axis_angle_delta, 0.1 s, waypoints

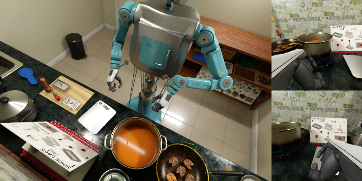R 376 -123 1042, 19 59 -79, 95 -31 0, 11, tips 17 29 106, 18 65 108, 6 43 75. L 377 120 1042, 19 -59 -79, -95 -31 0, 11, tips 18 -28 106, 18 -65 107, 6 -43 74. Base. Camera 891 179 1841, -57 -20 -80, -43 90 9

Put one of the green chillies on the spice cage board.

right position: 0.0 0.0 0.0; gripper: 1.1; thumb: 0.0 -0.1 -0.1; index: 0.0 -0.1 0.0; middle: 0.0 0.0 0.0
left position: 0.0 0.0 0.0; rotation: -0.99 0.01 -0.15 0.2; gripper: 1.2; thumb: -0.1 0.1 0.0; middle: 0.0 0.0 0.0
base: 1.6 9.4 -0.7
